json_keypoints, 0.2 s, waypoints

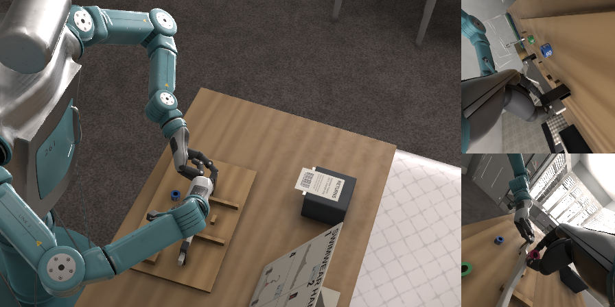R 526 -9 109, -1 34 -94, -1 94 34, 8, tips 17 31 124, 17 63 125, 6 45 62. L 515 114 76, 93 1 -37, 0 100 1, 10, tips 19 -30 124, 19 -64 125, 6 -45 63. Base. Camera 848 -1117 1584, -15 65 -74, 95 29 6
{"right": {"points": [527.1, -49.2, 221.9, 525.8, -22.3, 104.1, 525.6, 4.3, 113.6], "thumb": [17.2, 30.9, 123.9], "index": [17.0, 63.4, 125.0], "middle": [6.1, 44.9, 62.4]}, "left": {"points": [403.3, 112.7, 119.9, 514.8, 128.5, 75.9, 514.9, 98.8, 75.5], "thumb": [18.5, -29.9, 123.6], "index": [18.5, -64.2, 125.1], "middle": [6.0, -44.9, 63.1]}, "base": [0.0, 0.0, 0.000]}

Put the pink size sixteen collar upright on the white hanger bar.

{"right": {"points": [527.7, -44.0, 218.3, 526.0, -14.5, 101.5, 525.9, 4.4, 108.0], "thumb": [20.8, 60.1, 111.6], "index": [20.2, 34.8, 112.4]}, "left": {"points": [404.1, 112.6, 117.5, 515.4, 123.8, 72.9, 515.5, 103.8, 72.6], "thumb": [22.4, -57.0, 112.6], "index": [20.0, -36.2, 112.9], "middle": [6.0, -45.0, 63.0]}}
